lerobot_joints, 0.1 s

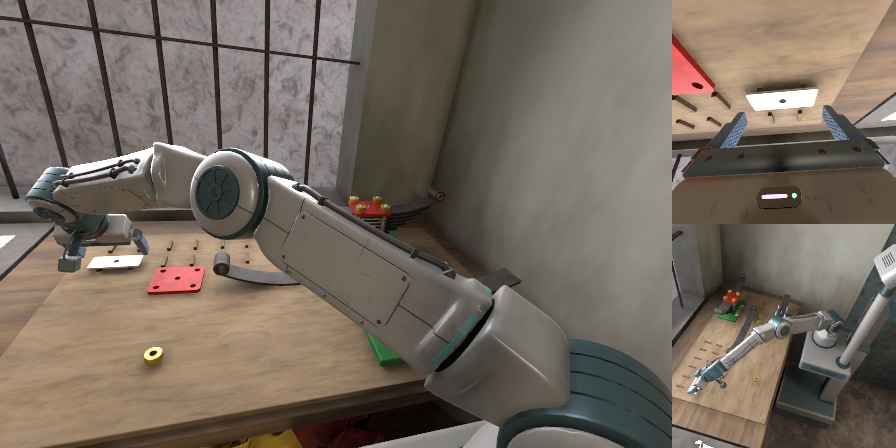R joints -41 71 23 41 -59 55 -107, 661 534 54, 58 0 -81, -1 100 0, 110. Torso joints 495. Base. Camera -32 256 462, 86 -27 -44, -25 -96 11
{"j1.pos": -41.0, "j2.pos": 71.1, "j3.pos": 23.2, "j4.pos": 40.9, "j5.pos": -59.4, "j6.pos": 55.3, "j7.pos": -106.9, "grip.pos": 100, "t1.pos": 495.2, "forward.pos": 0.0, "left.pos": 0.0, "turn_left.pos": 0.0}

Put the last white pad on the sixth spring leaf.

{"j1.pos": -41.0, "j2.pos": 71.4, "j3.pos": 22.8, "j4.pos": 41.2, "j5.pos": -59.6, "j6.pos": 54.5, "j7.pos": -106.2, "grip.pos": 100, "t1.pos": 495.3, "forward.pos": 0.0, "left.pos": 0.0, "turn_left.pos": 0.0}
